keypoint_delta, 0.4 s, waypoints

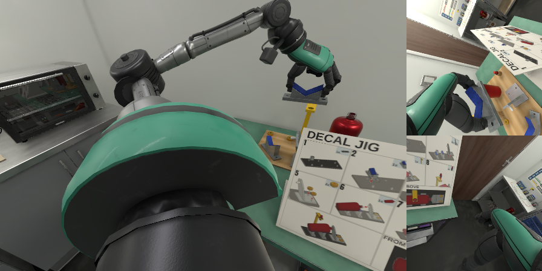R 390 346 -97, 0 100 0, 99 0 17, 96, tips 15 -12 123, 21 106 124, 4 106 125, -13 107 122, -28 104 102. L 279 185 448, 23 90 38, -86 0 52, 66, tips 16 -6 125, 24 -87 125, 6 -87 125, -10 -42 56, -22 -42 51. Base. Head 80 34. Camera 523, -5 58 81, 100 9 0

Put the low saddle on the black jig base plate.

R503501498500500501500501501t500500500 L504500498511499492486500508t502467496i499517499m500517497r500500500l500500500 B486510514
